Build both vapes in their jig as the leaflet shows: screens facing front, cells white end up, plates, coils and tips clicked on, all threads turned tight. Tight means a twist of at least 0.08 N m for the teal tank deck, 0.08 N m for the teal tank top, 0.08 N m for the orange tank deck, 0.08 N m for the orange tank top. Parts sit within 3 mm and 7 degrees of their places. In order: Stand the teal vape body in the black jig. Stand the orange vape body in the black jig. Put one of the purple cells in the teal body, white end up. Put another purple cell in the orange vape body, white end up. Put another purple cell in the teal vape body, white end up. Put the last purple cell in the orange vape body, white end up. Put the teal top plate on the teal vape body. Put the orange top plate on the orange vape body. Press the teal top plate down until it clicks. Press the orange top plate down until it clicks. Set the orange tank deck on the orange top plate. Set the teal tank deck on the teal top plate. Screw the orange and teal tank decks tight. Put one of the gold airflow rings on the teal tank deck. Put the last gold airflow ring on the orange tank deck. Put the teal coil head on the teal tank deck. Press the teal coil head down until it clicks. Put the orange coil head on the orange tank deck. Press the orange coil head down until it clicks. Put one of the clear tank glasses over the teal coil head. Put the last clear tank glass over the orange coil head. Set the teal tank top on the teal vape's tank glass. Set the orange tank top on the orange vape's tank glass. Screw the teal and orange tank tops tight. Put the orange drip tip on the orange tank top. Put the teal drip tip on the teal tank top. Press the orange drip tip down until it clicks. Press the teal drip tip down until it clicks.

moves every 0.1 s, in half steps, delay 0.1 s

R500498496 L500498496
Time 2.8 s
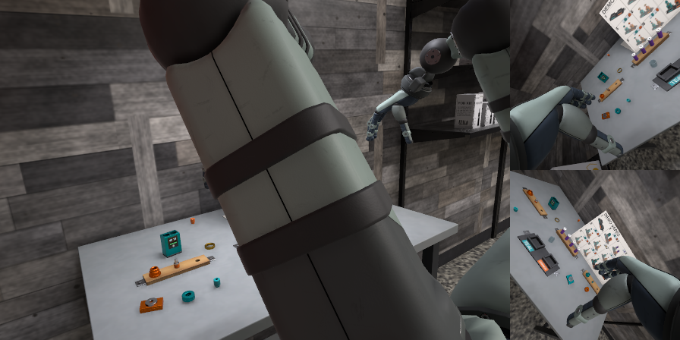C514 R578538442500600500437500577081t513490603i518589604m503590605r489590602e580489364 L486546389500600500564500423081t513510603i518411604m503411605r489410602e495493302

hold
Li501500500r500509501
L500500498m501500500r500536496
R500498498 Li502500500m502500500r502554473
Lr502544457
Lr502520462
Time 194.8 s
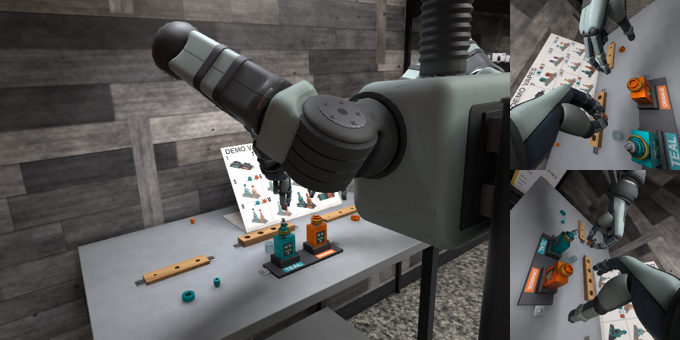C514 R551579467488599505401488500078t513494604i520585605m505584605r491534555e630484466 L520579454500600500480500402007t512471604i520451605m505451605r491464547e475485394

R601514558499470484500 L600504505502474500500
R595514555497470486500 L570516502502482500500
R585512551497472488500 L536524500500490498500
R564510537497480490500 L510520499
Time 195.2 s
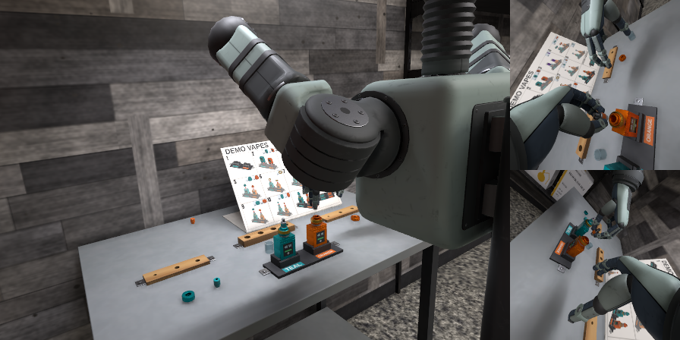C514 R574583481497600501403497477078t513494604i520585605m506584605r491534555e640485463 L536583456500600500493500400007t512471604i520451605m505451605r491464547e492484406

R543506524498486492500 L498508496t501491497i498506498m500505497
R522502509
R508498500500498498500
hold
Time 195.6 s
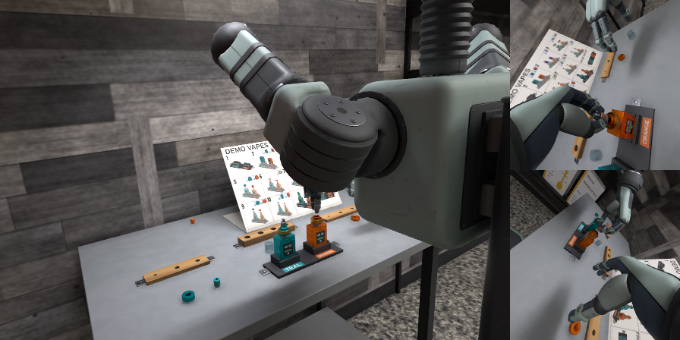C514 R578583483499600500404500473078t513494604i520585605m506584605r491534555e641485462 L535583456500600500493500400007t512471604i519451605m505452604r491464547e492485407

hold
hold
R498500498
L496500498
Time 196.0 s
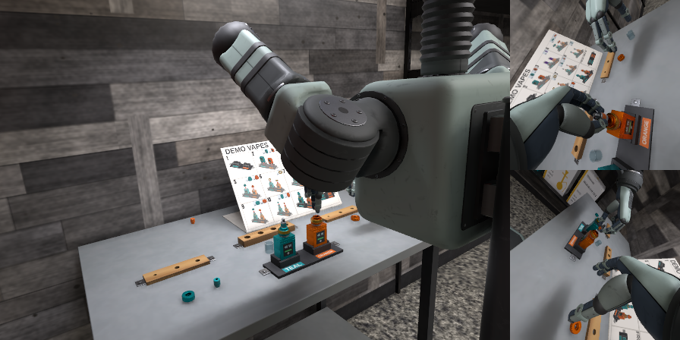C514 R578584483500600500404500473078t513494604i520585605m506584605r491534555e641485462 L536583456500600500493500400007t512471604i519451605m505452604r491464547e492485407

L496500496
hold
hold
hold
L498502498504500502500
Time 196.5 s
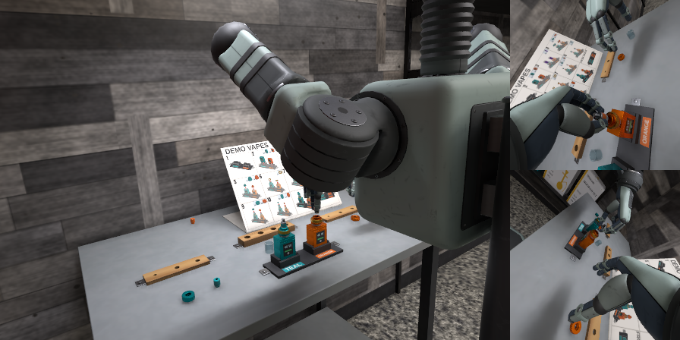C514 R578584483500600500404500473078t513494604i520585605m506584605r491534555e641485462 L535583456500600500493500400007t512471604i519451605m505452604r491464547e492485407

L496506498506500504500
L496506498
L498504498
L500506498502498500500
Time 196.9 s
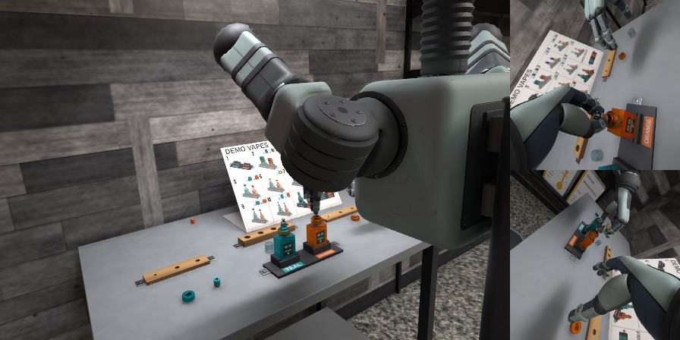C514 R578584483500600500404500473078t513494604i520585605m506584605r491534555e641485462 L535585456498600502493502400007t512471604i519451605m505452604r491464547e493486408

L500508496
hold
hold
hold
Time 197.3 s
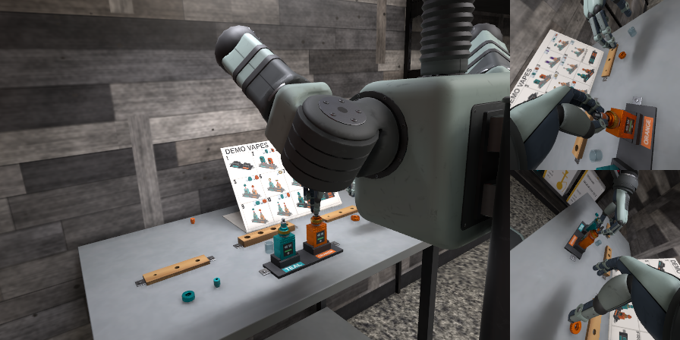C514 R578584483500600500404500473078t513494604i520585605m506584605r491534555e641485462 L535586456498600503494503400007t512471604i519450605m505452604r491464547e493486408

Lt501493498i500504499m500503499
Lt500498500i500501500m500501500
Lt500501500i499500500m500499500
Li499499500
Lt500501500m500499500
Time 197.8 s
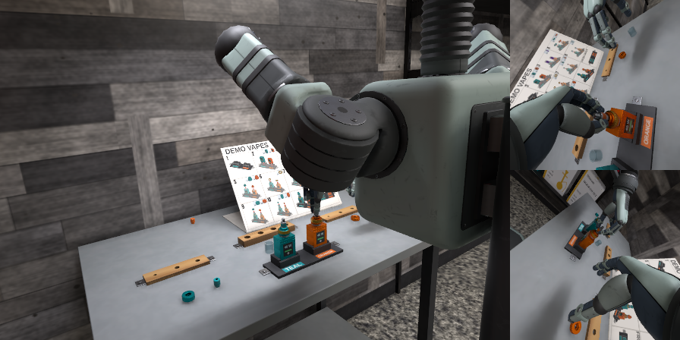C514 R578584483500600500404500473078t513494604i520585605m506584605r491534555e641485462 L535586456498600503494503400010t512473604i519449605m505451605r491464547e493486408

Li500499500m500499500
Lt500503500i500497500m500497500
Lt500507500i501492500m500492500r500501502
Lt500510500i501490500m500489500r500502505
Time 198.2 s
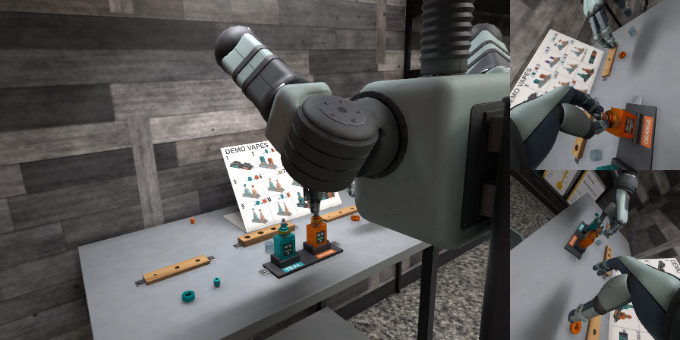C514 R578584483500600500404500473078t513494604i520585605m506584605r491534555e641485462 L535586456498600503494503400017t512476604i519446605m505447605r491464547e493486408

Lt500512500i501489500m500487501r500502506
Lt500512500i500489500m500487501
Lt500512500i500489500m500488500r500500504
Lt500512500i500489500m500488500
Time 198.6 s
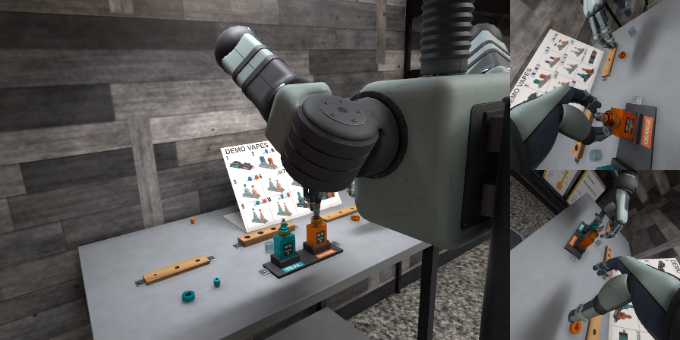C514 R578584483500600500404500473078t513494604i520585605m506584605r491534555e641485462 L535586456498600503494503400042t512488604i520433605m505433605r491466553e493486408

Lt500512500i500489500m500489500
Lt500512500i500489500m500489500
Lt500509500i500491500m500491500
hold
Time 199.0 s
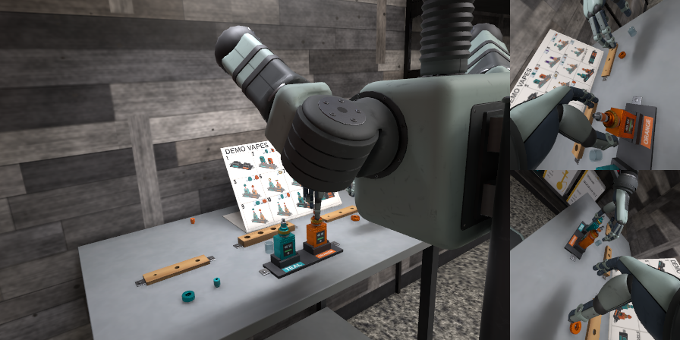C514 R578584483500600500404500473078t513494604i520585605m506584605r491534555e641485462 L535586456498600503494503400071t512503604i520419606m505419605r491466555e493486408

hold
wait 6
L498500496
L498502496
L498504496
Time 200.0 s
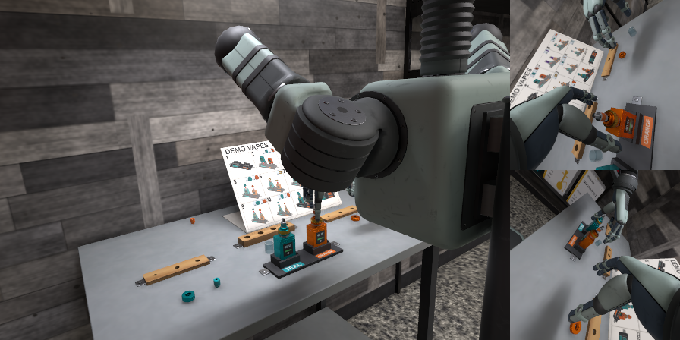C514 R578584483500600500404500473078t513494604i520585605m506584605r491534555e641485462 L535586456498600503494503400078t512506604i520415606m505415605r491466555e493487409

L498508496502502498500
L498510496
L498510496506500498500
L498510496508498498500
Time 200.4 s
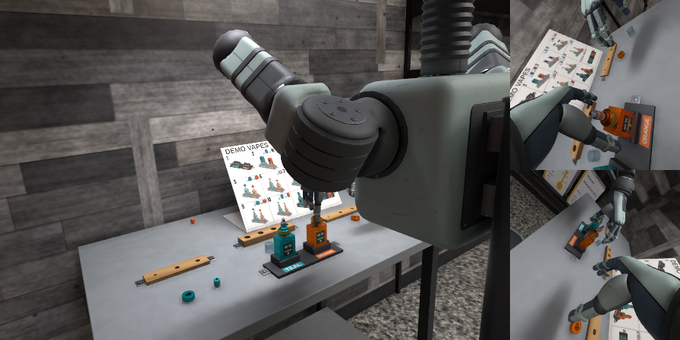C514 R578584483500600500404500473078t513494604i520585605m506584605r491534555e641485462 L534588456499600505493505400078t512506604i520415606m505415605r491466555e492489409

L498512496510500499500
L498512498512500499500
L498512500514500499500
L500512500516500499500
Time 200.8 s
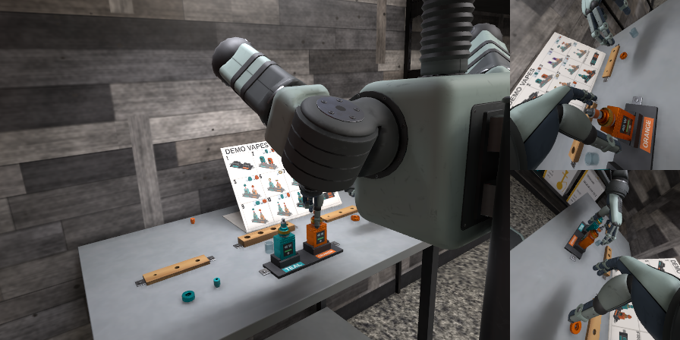C514 R578584483500600500404500473078t513494604i520585605m506584605r491534555e641485462 L534591456500599513494513401078t512506604i520415606m505415605r491466555e491492411

L500510500518500497500
L500510500518500497500
L500508502516500497500
L500506500514500499500e484524501
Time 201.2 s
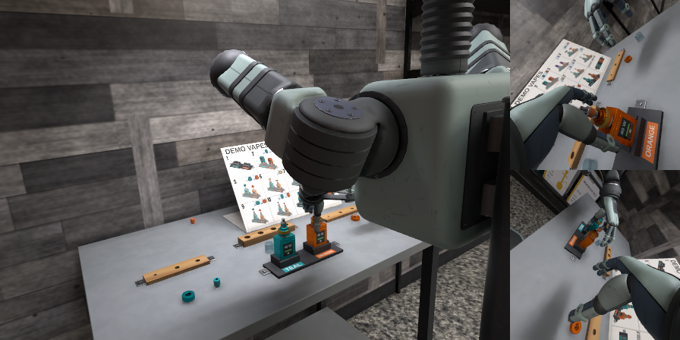C514 R578584483500600500404500473078t513494604i520585605m506584605r491534555e641485462 L534593457502597525494525403078t512506604i520415606m505415605r491466555e489497412

L500504500510500499500
L500502498508500500500
L500500498
hold
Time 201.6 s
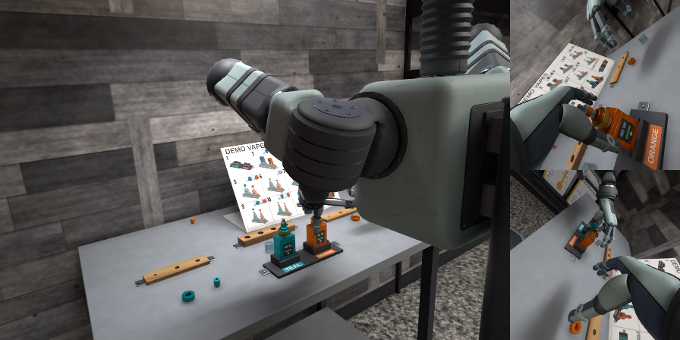C514 R578584483500600500404500473078t513494604i520585605m506584605r491534555e641485462 L534594458502595531494531405078t512506604i520415606m505415605r491466555e487500412

L500498498
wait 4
L502498496
hold
hold
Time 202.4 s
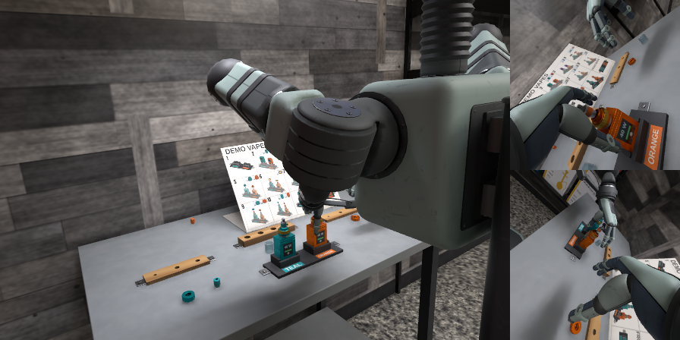C514 R578584483500600500404500473078t513494604i520585605m506584605r491534555e641485462 L534594458502595531494531405078t512506604i520415606m505415605r491466555e488500412

hold
L498512496
L496524494
L498524496
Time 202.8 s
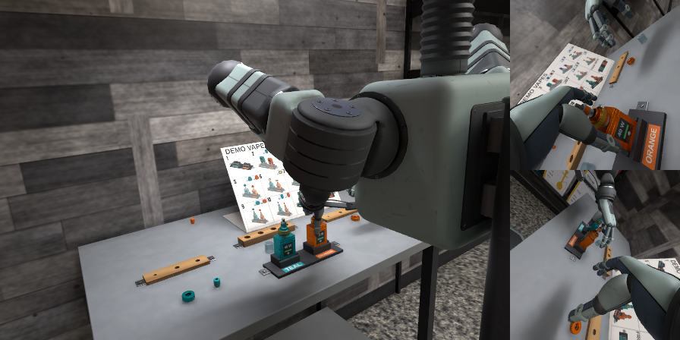C514 R578584483500600500404500473078t513494604i520585605m506584605r491534555e641485462 L534597457502595531494531405078t512506604i520415606m505415605r491466555e488502413

L500516498
L500512498
L500514498
L500516498
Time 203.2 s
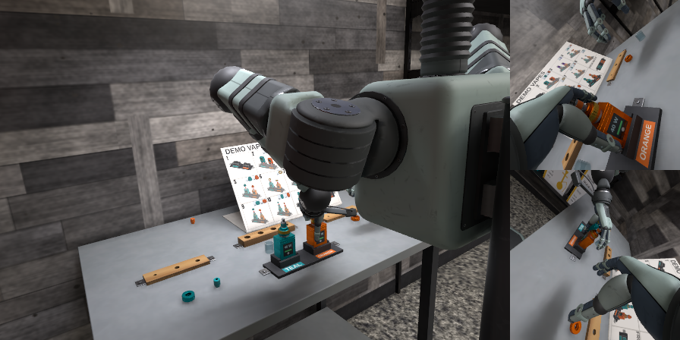C514 R578583483500600500404500473078t513494604i520585605m506584605r491534555e641485462 L534599458502595532494532405078t512506604i520415606m505415605r491466555e489504414

L498518496
L498516498
L498514498
hold
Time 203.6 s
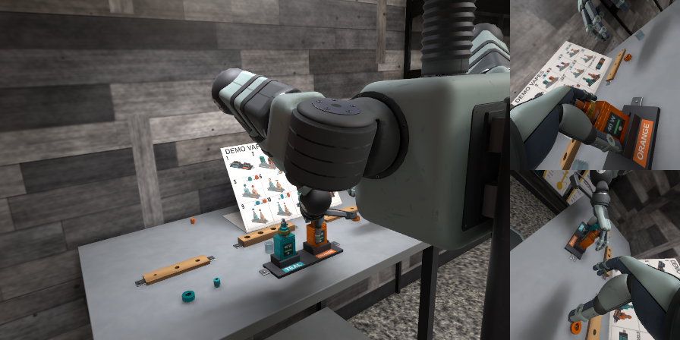C514 R578584483500600500404500473078t513494604i520585605m506584605r491534555e641485463 L534600458502595532494532405078t512506604i520415606m505415605r491466555e489505414

hold
L498498496
L498486496
L500486498
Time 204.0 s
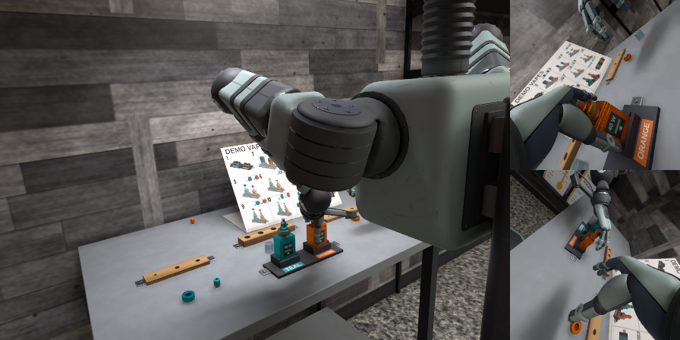C514 R578584483500600500404500473078t513494604i520585605m506584605r491534555e641485462 L534599458502595531494531405078t512506604i520415606m505415605r491466555e488504414

hold
hold
hold
R513508511500510500500t500502500i500498500m500498500 L500476496t501498500i500501500m500501500
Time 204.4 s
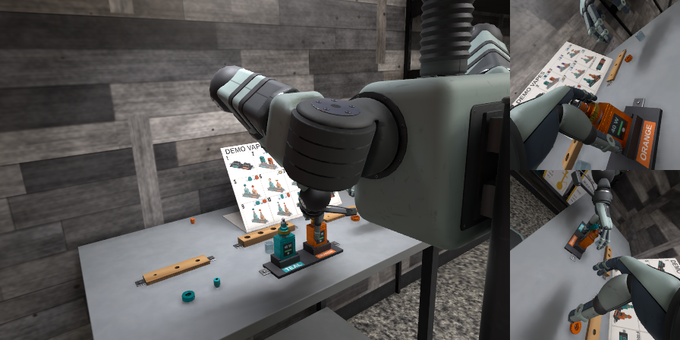C514 R578583483500600500404500473078t513494604i520585605m506584605r491534555e641485462 L534598458502595531494531405078t512506604i520415606m505415605r491466555e488503414

R526518529500522500500t500506500i500495500m500495500 L498450498t501494500i500504500m500505500
R545530549500538500500t500509500i500492500m500492500 L496420500t500492500i500507500m500508500
R559538563500548500500t500510500i500491500m500490500 L488404505496502502500t500490500i500509500m500510500
R566544572500554500500t500510500i500490500m500489500 L459418524484510503500t500489500i500510500m500511500e452434431
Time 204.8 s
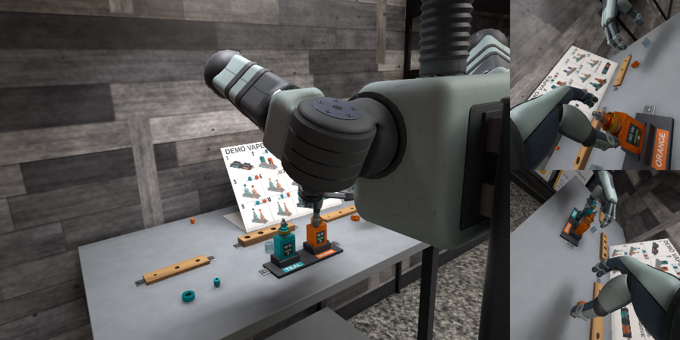C514 R586590493500600500400499497061t513503605i520577606m505576605r491534555e647491462 L533584458502595530493530405062t513498605i520423606m505423605r491466555e487491408

R570548576502558500500t500510500i500489500m500489500 L423448546474518507500t500489500i500510500m500511500e432464426
R564546574502556498500t500503500i500499500m500499500 L399482555468526506500t500496500i500508500m500505500e437496443
R558542567500552498500t500508499i499497499m500497499r500500498 L391508550466530504500t500496500i500503500m500504500
R545532551500540500500t500501500i500498500m500498500r501500500 L407544517472534502500t500501500m500501500
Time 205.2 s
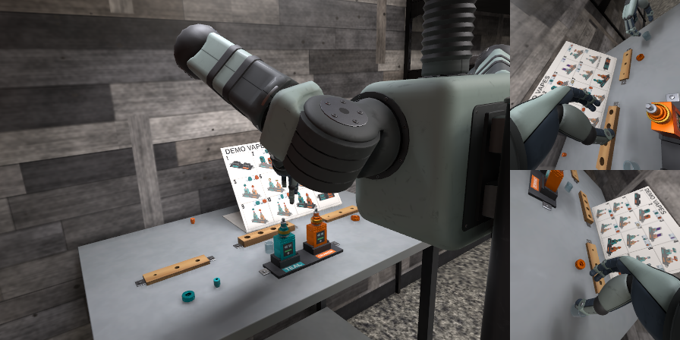C514 R600599508500600499407500536046t513511605i520570605m505569605r491534555e653500463 L514578468500600509477509403044t513489605i520433606m505432605r491466555e474488396

R534522534502528500500i500499500m500499500r500500501 L425574480482534503500t500495499i500502499m500504499r500500499
R517508515502514500500t500504500i500497500m500497500r500500501 L448588453492532502500t500500499m500501500r500500501
R504498502t500501500i500499500m500499500 L465584446498526500500t500499500m500501500r500500501
Rt500503500i500498500m500498500 L478570457500516498500
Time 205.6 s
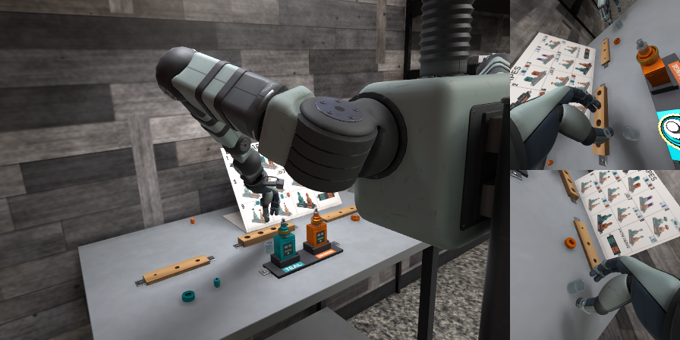C514 R604603513500600500412500548039t513514604i520566605m505566605r492534555e654503463 L502597460500600500454500411040t513487604i520435605m505434605r491466556e467498394

Rt500499500m500500501 L489552475500508500500
Rm500500501 L496528492
Rm500501500
Rm500500499
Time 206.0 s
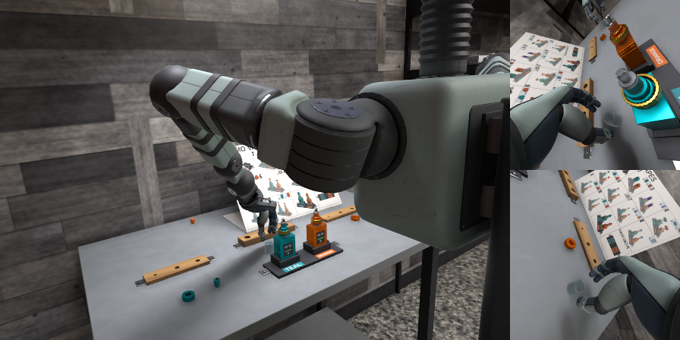C514 R604603514500600500412500548039t513514605i520566605m505566606r492534555e654503463 L501602459500600500452500412040t513487604i520435605m505434605r491466556e465503394

Rt500499500
hold
hold
R498498496
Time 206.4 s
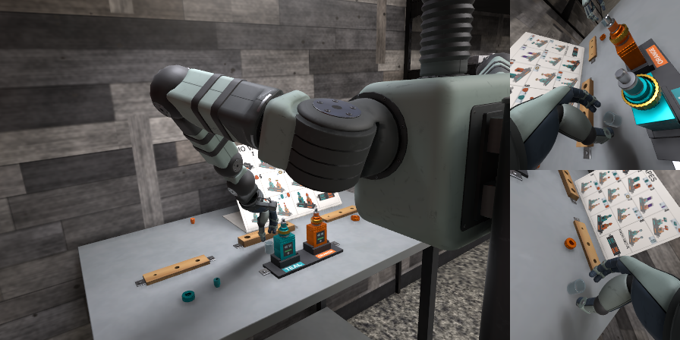C514 R604602513500600500412500548040t513513604i520565605m505566605r492534555e654503463 L501602459500600500452500412040t513487604i520435605m505434605r491466556e465503394

R496496496
hold
R498496496
hold
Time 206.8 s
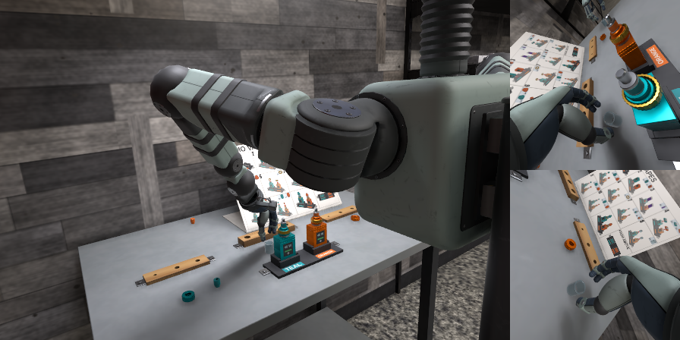C514 R604602513500600500412500548040t513513604i520565605m505566605r492534555e654503463 L501602459500600500452500412040t513487604i520435605m505434605r491466556e465503394

hold
R494516498 L502518500
R490534497 L504536504
R492542496 L502542504
R496534498 L500534502
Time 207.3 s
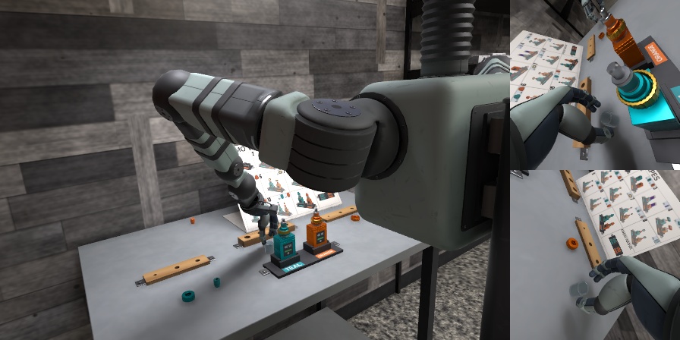C514 R602607513500600500412500548040t513513604i520565605m505566605r492534555e652506466 L501607459500600500452500412040t513487604i520435605m505434605r491466556e466507397

R500518496 L498520496
R500504496
hold
R500498496
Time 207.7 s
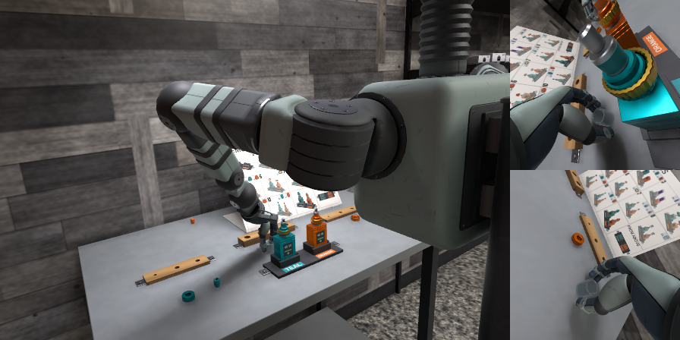C514 R602611513500600500412500548040t513513604i520565605m505566605r492534555e651508467 L501611460500600500452500412040t513487604i520435605m505434605r491466556e466509397

hold
hold
R500498498 L500500498
R500498498 L500500498
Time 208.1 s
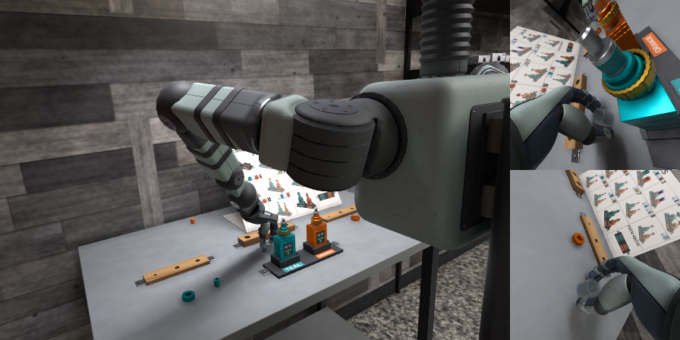C514 R602611513500600500412500548040t513513604i520565605m505566605r492534555e651508467 L501611460500600500452500412040t513487604i520435605m505434605r491466556e466509397

hold
L500498498
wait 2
Rt500503500i500496500m500497500 Lt500497500i500503501m500504500
Rt500505500i500495500m500496500 Lt500495500i500504501m500505500
Ri500495500m500496500 Li500504500m500505500
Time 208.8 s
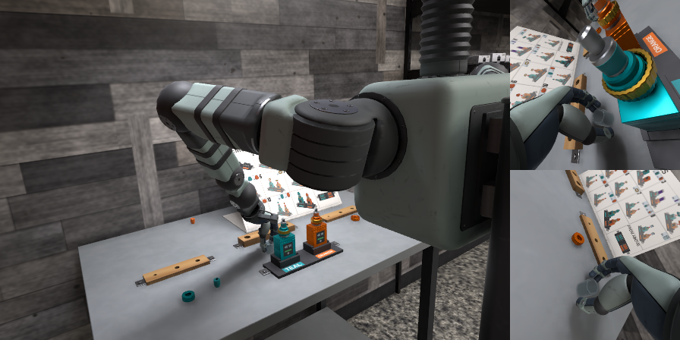C514 R602611513500600500412500548037t513514605i520563605m505564605r492534555e651508467 L501611460500600500452500412037t513486605i520436605m505436605r491466556e466509398

Rt500504500i500495500m500496500 Lt500496500i500506500m500505500
Rt500504500i500495500m500496500 Lt500496500i500506500m500505500
Rt500504500i500495500m500496500 Lt500496500i500505500m500505500
Rt500504500i500495500m500496500 Lt500496500i500506500m500505500
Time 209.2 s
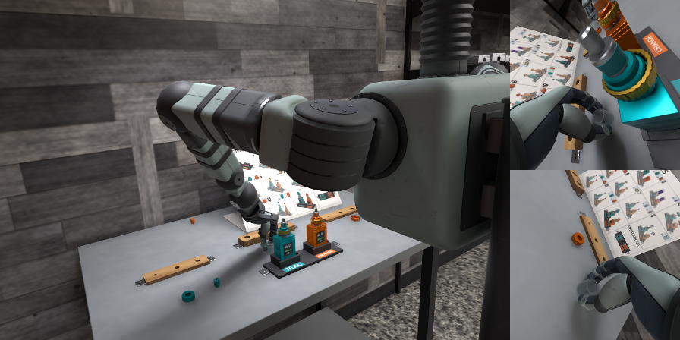C514 R602611513500600500412500548025t513520605i520556605m505559605r492534555e651508467 L501611460500600500452500412024t513480605i520444606m505443605r491466556e466509398

Rt500504500i500495500m500496500 Lt500495500i500506500m500505500
Rt499500500i500499500m500496501 Lt500499500i500501500m500501500
Rm500496501 Lt500494499i500502499m500502499r500500499
Rt500505499i499497499m500499499 Lt501489497i499504498m500503498r500500497
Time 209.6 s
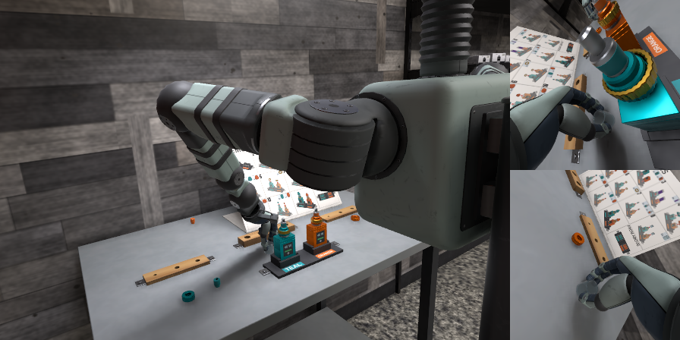C514 R602611513500600500412500548022t513520605i520555606m505555606r492534555e651508467 L501611460500600500452500412022t513480605i520446606m505445606r491466556e466509398

Rt501511498i499494499m500498498r500500498 Lt501487497i499505498m500505498
Rt501509498i500496499m500500498
Rt501509498i500495499m500498499r500500497 Lt501488497i499507498m500507498r500500498
R500486496m500497499 L500488498r500500498
